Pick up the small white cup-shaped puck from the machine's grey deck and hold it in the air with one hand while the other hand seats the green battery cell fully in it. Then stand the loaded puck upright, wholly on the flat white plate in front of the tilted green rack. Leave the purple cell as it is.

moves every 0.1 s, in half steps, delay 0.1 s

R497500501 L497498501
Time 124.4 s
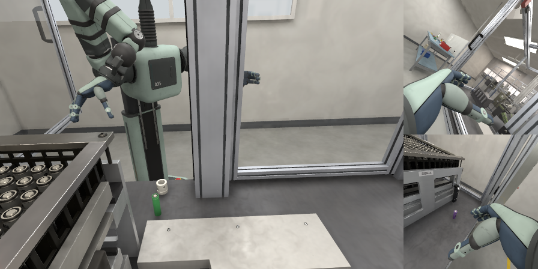C527 R421554387508587451401500485080t513490603i518589604m503590605r489590602e407468432 L538541444489489401401507511080t513510603i518411604m503411605r489410602e550568546

R497494501 L497494501
R497480501e502482501 L497480501e500480500
R499462502e503464499 L497462501e500462500
R499450502e502454501 L497448503e502450501
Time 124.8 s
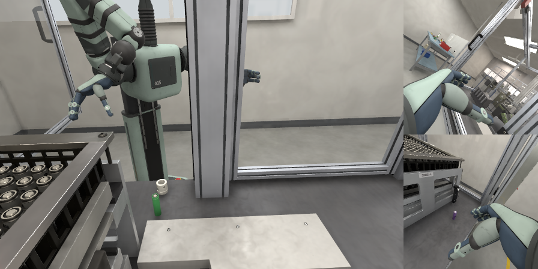C527 R421551387507587452401500485080t513490603i518589604m503590605r489590602e406467432 L538538444489489401401507511080t513510603i518411604m503411605r489410602e550567545

R497448501e497456501 L497448503e503450499
R497450501e499456502 L497452501e503454499
R499460502e506458496 L497460501e500458500
R499476502e509466490 L497476501e497470503
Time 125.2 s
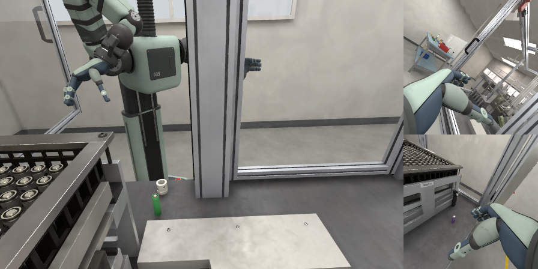C527 R421541387507587451401500485080t513490603i518589604m503590605r489590602e406457433 L538528445489489401401507511080t513510603i518411604m503411605r489410602e551557545

hold
hold
hold
L497496501
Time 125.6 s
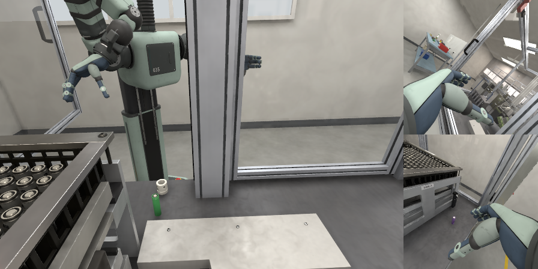C527 R421539387507587452401500485080t513490603i518589604m503590605r489590602e407453431 L538526445489489401401507511080t513510603i518411604m503411605r489410602e550553546

hold
hold
Ri501500500r500493501
Rm501500500r500468497
Ri502500500m502500500r501447476
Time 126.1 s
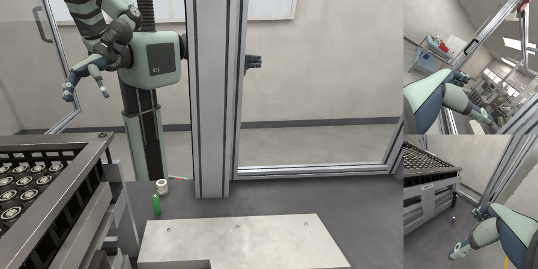C527 R421539387507587452401500485080t513490603i518589604m503590605r489586603e407453432 L538526444489489401401507511080t513510603i518411604m503411605r489410602e550553545

Rr502453458
Rr502475461
Rr501494477
Rr501499492
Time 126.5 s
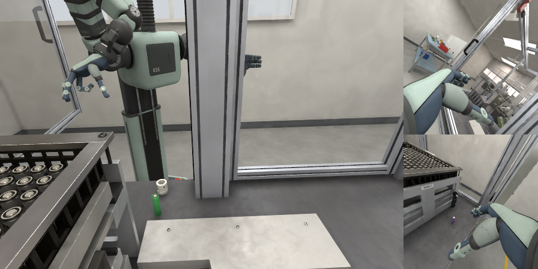C527 R421539387507587452401500485080t513490603i520589604m505590605r491534563e407453432 L538526444489489401401507511080t513510603i518411604m503411605r489410602e550553545

Rr500500495
Rr500501496
Li501500500r500507501
Rr500500499 Lm501500500r500532497
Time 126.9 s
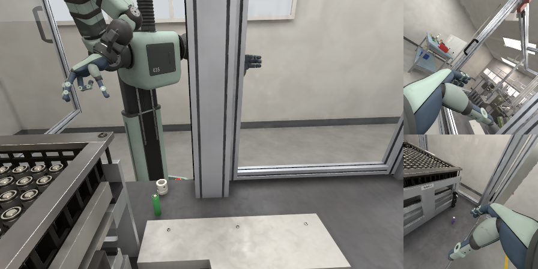C527 R421539387507587452401500485080t513489603i520589604m505590605r492534556e407453432 L538526444489489401401507511080t513510603i518411604m503411605r489410602e550553545

Li502500500m502500500r501553476
Lr502548460
Lr502525458
Lr501506474
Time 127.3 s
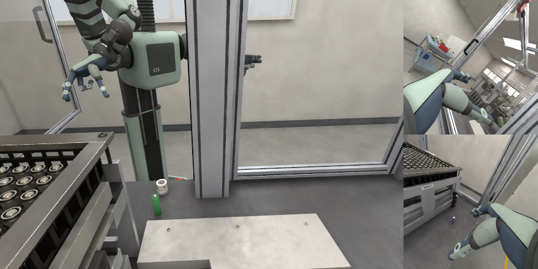C527 R421539387507587452401500485080t513489603i520589604m505590605r492534556e407453432 L538526444489489401401507511080t513510603i520411604m505411605r491465574e550553545

Lr501499490
Lr500500496
R503506497498498499500t500503501i500494501m500497500 L492504498503502499500t500497501i500506501m500503500
R509516490496494499500t500507501i500490501m500493500e510512474 L483512493508506496500t500493501i500510501m500507500
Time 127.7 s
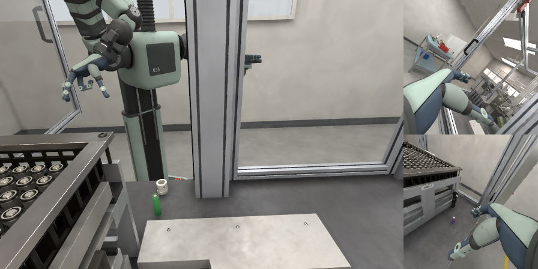C527 R421539387508587451401500485080t513489603i520589604m505590605r492534556e407453432 L538526444488489401401507511080t513511603i520411604m505411605r492466556e550553545

R523534480495488496500t500510501i500488501m500490500e511534434 L466522481515512492500t500490501i500512501m500510500
R535552469491482495500t500511500i500489500m500489500e524546419 L448532466523518488500t500489500i500511500m500511500
R544572460488474492500t500511500i500489500m500489500e562540444 L427544453530526485500t500489500i500511500m500511500
R555586453484470491500t500511500i500496500m500489500e603528474 L413552445537532483500t500489500i500504500m500511500
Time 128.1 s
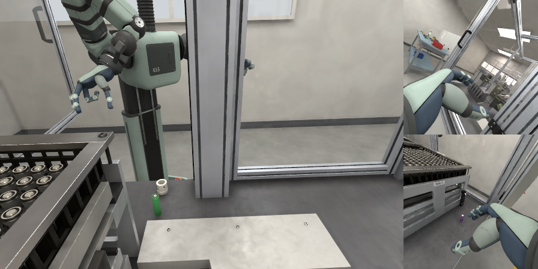C527 R428547382515584448403501475063t513501604i520575606m505578605r492534556e410459421 L529532439478503402403511522063t513499604i520425606m505422605r492466555e551551544

R562590451482466490500t500506500i500496500m500495500e625536484 L405556448540534481500t500494500i500504500m500505500
R562590451482464490500t500505500m500495500e611560468 L406556453540532481500t500499500i501500500e523416436
R560590450481462488500t500512499i500493499m500495499r500500499 L400556457538532481500t500487499i500508499m500505499r500500499e517382407
R559594448479460487500t500502500i500499500m500498500 L393556459538532479500t500498500i500501500m500502500r500499500e498350375
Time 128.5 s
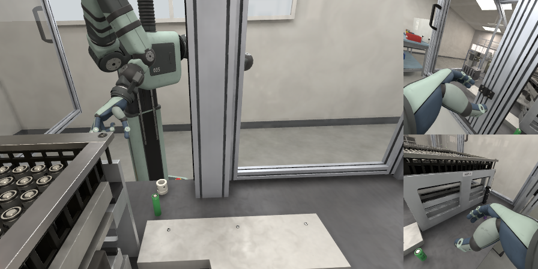C527 R441566371533576444412503452048t513509604i520569605m505570605r492534556e432467415 L510544428459532415413513547050t513492604i520430606m505429605r492466555e555540535

R556592449479458487500t500499500 L388558462540532479500t501487499i499506500m500507499r500500499e467356355
R552584456479460487500 L389560466542530480500t500504500i500498500m500499500r500500501e438394352
R543568464483466488500r500500501 L393558472540528481500i500498500e425436367
R531546476486474491500 L404548478535526484500e426464390
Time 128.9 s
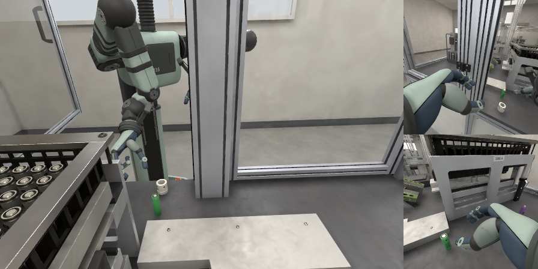C527 R453584361555565447429502429045t513511604i520568605m505569605r492534555e446489405 L487557420449559438427508568038t513485604i520434605m505433605r492466555e551514507

R519526485491484495500 L419538482528522486500e435480420
R509508497494492498500 L443526488520516490500e452490447
L466516495513510494500e471500467
L485506500e487498487
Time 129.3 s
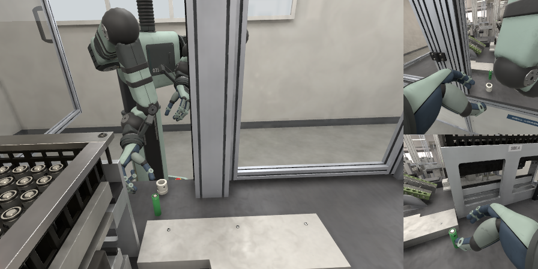C527 R457589358562560449437500422046t513510604i520569605m505569605r492534556e448498402 L472566416447574457438501578045t513489604i520431605m505431605r492466556e537508489

Le499504497
hold
hold
hold
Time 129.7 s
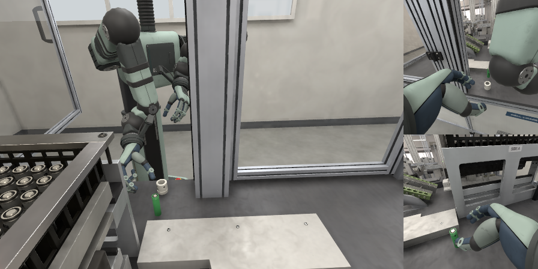C527 R457589358562560449437500422046t513510604i520569605m505569605r492534556e448498402 L471566416447574459439500579045t513489604i520431605m505431605r492466556e536508487

hold
R500498506 L498496506
hold
hold
hold
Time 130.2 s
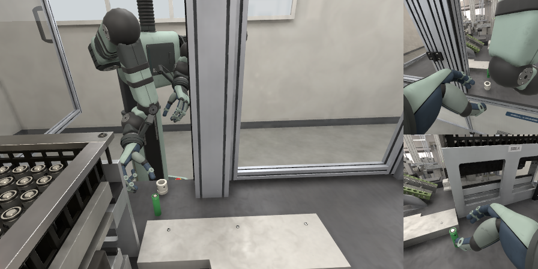C527 R457589359562560449437500422046t513510604i520569605m505569605r492534556e448499402 L471566417447574459439500579045t513489604i520431605m505431605r492466556e536508487

R502508501t500503500i500497500m500497500
R505520497t500505500i500495500m500495500
R511534493t500505500m500495500
R514544488502500501500t500505500i500495500m500495500
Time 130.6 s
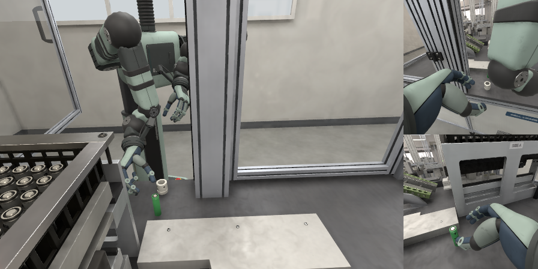C527 R458592358562560449437500422040t513513604i520565606m505565605r492534556e448501402 L471566417447574459439500579045t513489604i520431605m505431605r492466556e536508487

R518550485t500505499m500498499r500500499
R520550483t501519496i499490498m500491497r500500498
R521540486t500501500i500499500m500499500r500500499
R518528489
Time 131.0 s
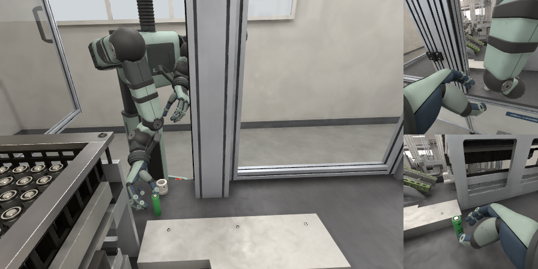C527 R461602355562560450437500422028t513520604i520560605m505561604r492534555e450509401 L471566416447574459439500579045t513489604i520431605m505431605r492466556e536508487

R514516494r500500501
R508508496
R504502499
Ri500501500
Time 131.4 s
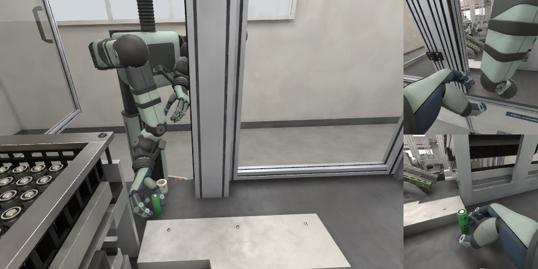C527 R465606352562560450437500422031t513518604i520561605m505561605r492534555e452513401 L471566417447574459439500579045t513489604i520431605m505431605r492466556e536508487

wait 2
R497498501t500504500i500496500m500497500
R496500501498500499500t500505500i500494500m500495500
hold
Rt500504500i500494500m500495500
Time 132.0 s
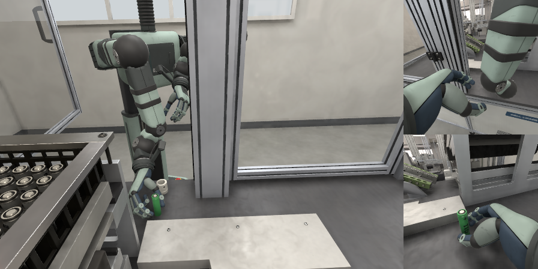C527 R464607352562560450437500422026t513520604i520559606m505559605r492534555e452514401 L471566417447574459439500579045t513489604i520431605m505431605r492466556e536508487

Rt500504500i500494500m500495500
Ri500494500m500495500
Rt500504500i500494500m500495500
Rt500499500i500499500m500495500
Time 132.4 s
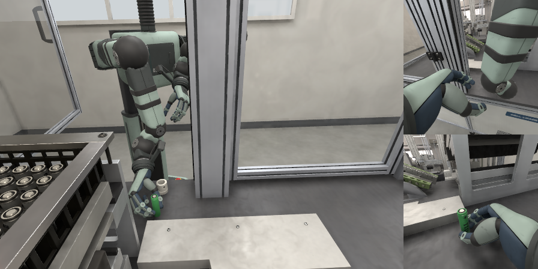C527 R464607352562560449437500422016t513524604i520552606m505553605r492534555e452514401 L471566417447574459439500579045t513489604i520431605m505431605r492466556e536508487

Rm500497500
Rt500506499i499496499m500498499
Rt501513497i499493498m500497498r500500498
Rt501517495i499491497m500496497
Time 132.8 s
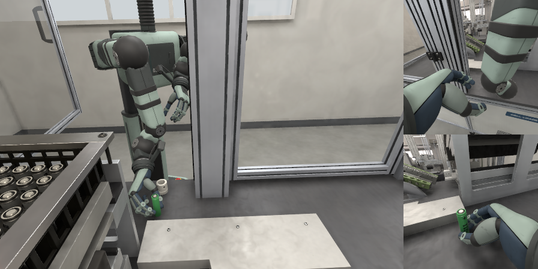C527 R464607352562560449437500422015t513523605i520551606m505550606r492534555e451514401 L471566417447574459439500579045t513489604i520431605m505431605r492466556e536508487

Rm500495497r500500497
Ri499491497m500494497
Rr500500498
R499496502r500500498 Lt500498500i500502500m500501500
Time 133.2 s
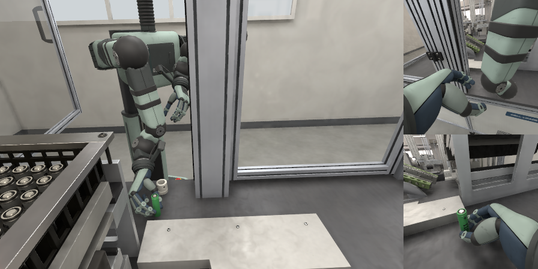C527 R464607352562560449437500422012t513525604i520550606m506550605r492534553e452514401 L471566417447574459439500579045t513489604i520431605m505431605r492466556e536508487

R500486506500498500500 Lt500495500i500505500m500504500
R498474512500494500500t502515496m499494498r500500498
R498460520502488501500 Lt500495500i500505500m500504500
R497450528507482504500i497491497r500500498 Lt500496500i500504500m500504500
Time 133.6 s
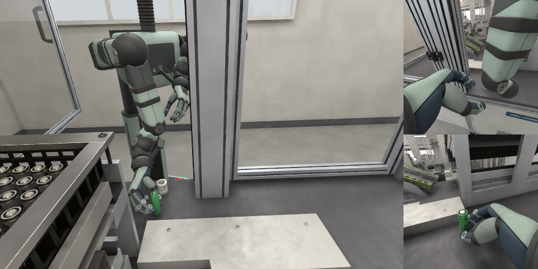C527 R464604353563560451438500421012t512525604i521550606m506550605r492534551e451511401 L471566416447574459439500579039t513486604i520435605m505434605r492466556e536508487

R497446541513476511500 Lm500504500
R496448551520470515500 Lt500496500i500503500m500502500r500500499
R496458559527466519500t503515495i498490496r500501499 Lt501482496i499509498m500508498r500500498
R497470562533462521500 Lt499500500i500501500m500501500r500500499
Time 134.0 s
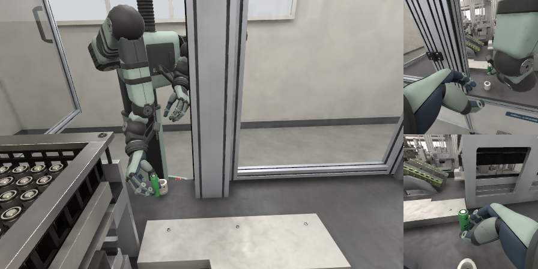C527 R464596359565566464449503414012t512526605i520550606m505550605r492534549e450494406 L471566416447574459439500579032t513483604i520439605m505438605r492466556e536508487

R498478565531458521500 Lt500503501m500500501r500500501
R497480562525456514500 Li501495501r500500501
R496484558514454502500r500501499
R497486556505452491500 Lt500502500i500499500
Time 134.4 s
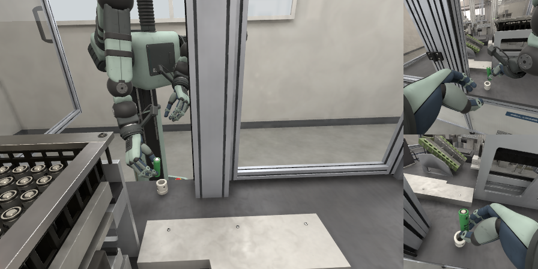C527 R462590375560580500476518405012t513525605i520550606m505550605r492535548e443479410 L471566417447574459439500579027t513480605i520441605m505440605r492466555e536508487

R495488553497450482500
R494490551491448476500
R494490546488448471500
R494490546486450470500
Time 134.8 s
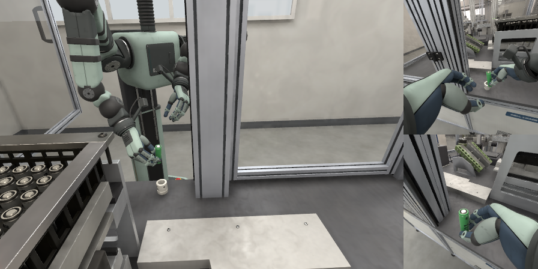C527 R462587386564574522512518402012t513525605i520550606m505550605r492536547e421482399 L471566417447574459439500579030t513482605i520439605m505439605r492466555e536508487

R497490543486454472500
R497492537488460477500
R497494528493470483500
R498496520495482490500
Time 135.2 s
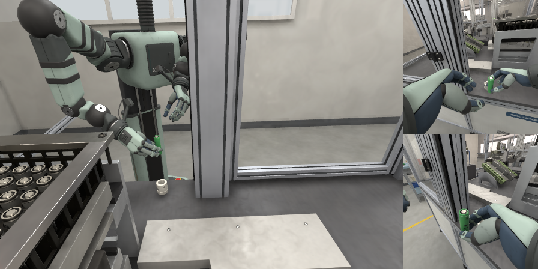C527 R461585395567564537545504411012t513525605i520550606m505550605r492536547e405494393 L471566417447574459439500579030t513482605i520440605m505439605r492466555e536508487

R498498512497492495500
hold
hold
hold
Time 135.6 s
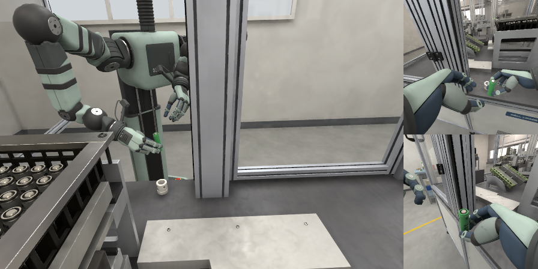C527 R461585397567562541553500415012t513525605i520550606m505550605r492536547e402496392 L471566417447574459439500579030t513482605i520440605m505439605r492466555e536508487

L498502493501498498500
L491504482
L484510465502496494500
L477516453502494492500
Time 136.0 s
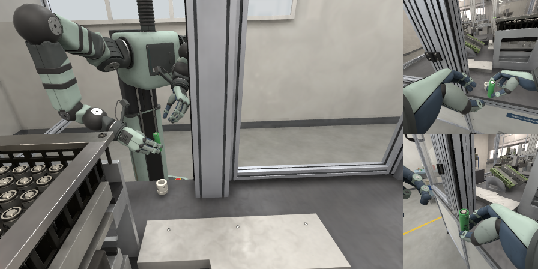C527 R461585397567562541552500415012t513525605i520550606m505550605r492536547e402496392 L470567414448575459438500578030t513482605i520440605m505439605r492466555e534508485

L474520445502492492500
L474526445502492492500
L476526457
L480524470501496498500
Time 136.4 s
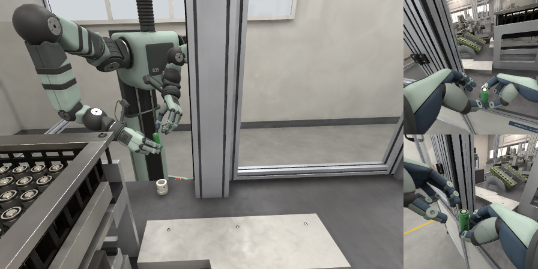C527 R461585397567562541552500415012t513525605i520550606m505550605r492536547e402496392 L465572402455579458434502575030t513482605i520440605m505439605r492466555e523510476

L488518486501498498500
L492510493
L496504499
hold
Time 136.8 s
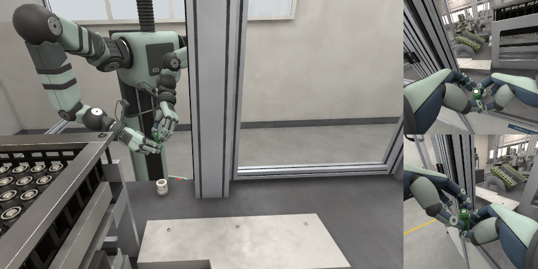C527 R461585397567562541552500415012t513525605i520550606m505550605r492536547e402496392 L463576398456580458433502575030t513482605i520440605m505439605r492466555e518512473

hold
Rt502515495i499490497m500496499
L499498504t500497500i500502500m500502500
Lt500494500i500505500m500505500
Lm500505500
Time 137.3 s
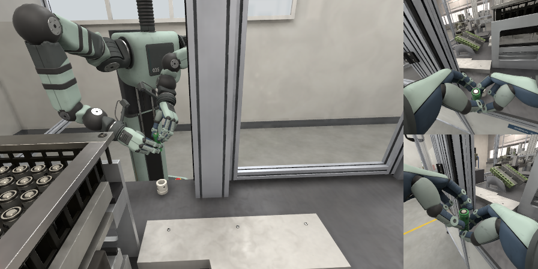C527 R461585397567562541552500415012t513526604i520550606m505550605r492536547e402496392 L463576398456579458433502575030t513482605i520440605m505439605r492466555e517513473

Lt500495500i500505500m500505500
Lt500495500i500505500m500505500
Lt500501500i500505500m500505500
Lt500501500i500505500m500505500
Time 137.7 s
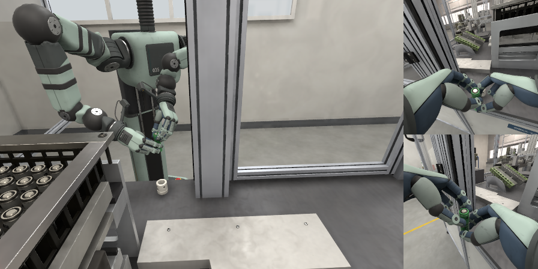C527 R461585397567562541552500415012t513526604i521551606m505550605r492536547e402496392 L462576398456579458433502575018t513476605i520446605m505446605r492466555e517513473

Li500505500m500506500
Li500505500m500506500
Li500506500m500500499
Lt500497499i500504500m500501499
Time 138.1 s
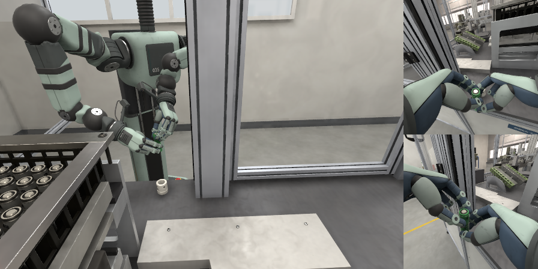C527 R461585397567562541552500415012t513526604i521550606m505550605r492536547e402496392 L462576398456579458433502575015t513478605i520451606m505451606r492466555e517513473

Lt500490498i499502499m500504498
Lt501486497i499504498m500507498r500500498
Lt501487497
Li499505498r500500497
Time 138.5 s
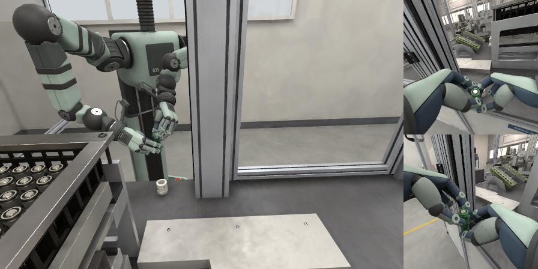C527 R461585397567562541552500415012t512526604i521550606m505550605r492536547e402496392 L462576398456579458433502575012t513477605i520453606m505451606r492466555e517513473

Lt501489497m499507497
Lr500500498
Lr500500498
hold
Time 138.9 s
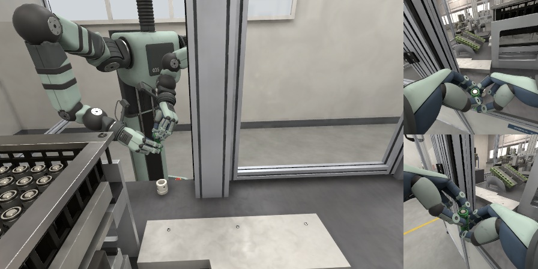C527 R461585397567562541552500415012t512526604i521550606m505550605r492536547e402496392 L462576398456580458433502575011t513476605i520453606m505451606r492466552e517513473

Rt503511497i498492497m500496498 Lr500500498
Rt501504499i499497499m500499499
Rt500499500i500501500m500501500 Lr500500498
hold
Ri500501500m500501500
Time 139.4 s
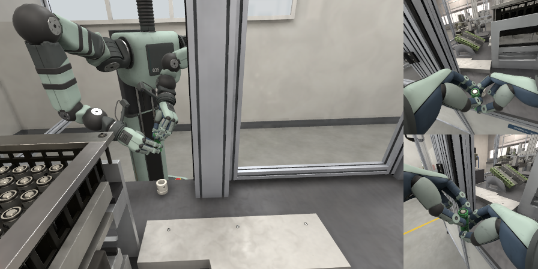C527 R461585397567562541552500415014t513525605i521551606m505551605r492536547e402496392 L462576398456580458433502575011t513476605i520453606m505451606r492466550e517512473

Rt500499500i500501500m500501500 Lr500499499
Rt500497500i500503500m500504500
Rt500493500i500507499m500509500r500499502
Rt500492500i499510499m500509500r500499504
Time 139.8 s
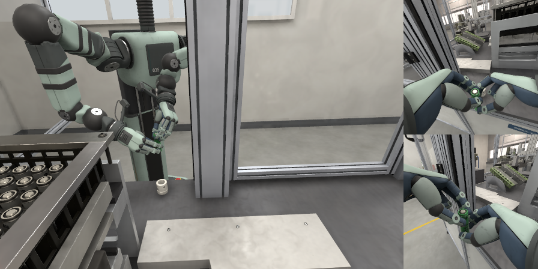C527 R461585397567562541552500415017t512523605i521553606m505552605r492536547e402496392 L462576398456580458433502575011t513476605i520453606m505451606r492465548e517513473

Rt500495500i499507499r500498505 Lr500499499
Rt500499500r500499505
Rr500499504
Rr500500503
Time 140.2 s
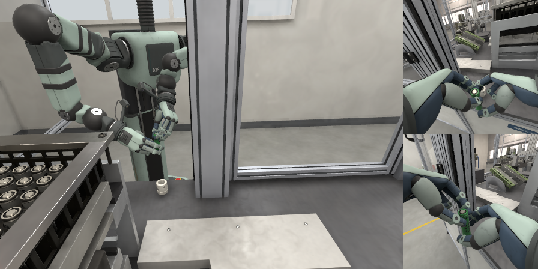C527 R461585397567562541552500415032t512516605i520561605m505561605r492534551e402496392 L462576398456579458433502575011t513476605i520453605m505451606r492465548e517513473

R492498498
R484500491
R474504477501504496500
R467512464504508493500
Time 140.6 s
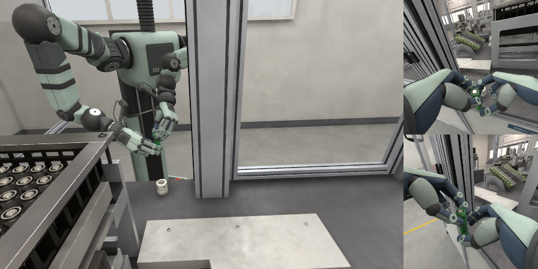C527 R459585396567562541552500415031t512517605i520561605m505561605r492534555e401496393 L462576398456579458433502575011t513476605i520453605m505451606r492464547e517513473

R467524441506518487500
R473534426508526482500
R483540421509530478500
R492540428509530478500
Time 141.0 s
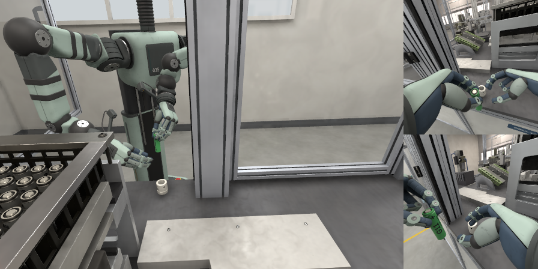C527 R454588386575555537545500410031t512517605i520561605m505561605r492534555e393505392 L462576398456579458433502575011t513476605i520453605m505451606r492464547e517513473

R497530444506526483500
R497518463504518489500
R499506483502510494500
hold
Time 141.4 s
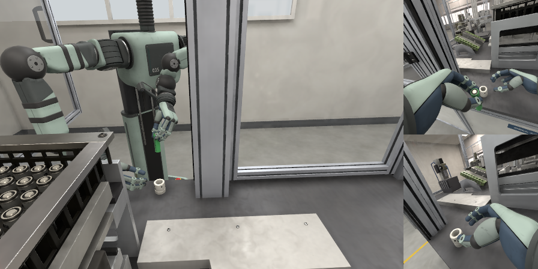C527 R453596371588541524526500403031t512517605i520561605m505561605r492534555e386519392 L462576398456580458433502575011t513476605i520453605m505451606r492464547e518512473

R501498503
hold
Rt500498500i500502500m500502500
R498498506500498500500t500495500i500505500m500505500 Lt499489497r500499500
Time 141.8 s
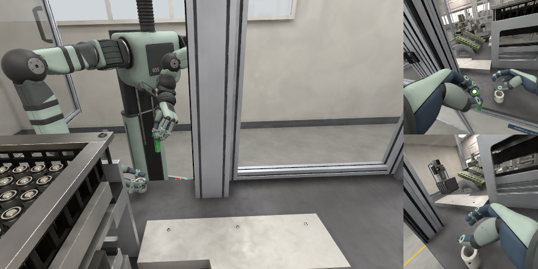C527 R453596370589541522524500403031t512517605i520561605m505561605r492534555e386520392 L462576398456579458433502575011t513476605i520453605m505451606r492464547e517513473

R494500511t500493500i500506500m500507500
R489500515498498499500t500495500i500505500m500505500
R485504520498496499500
R484508522
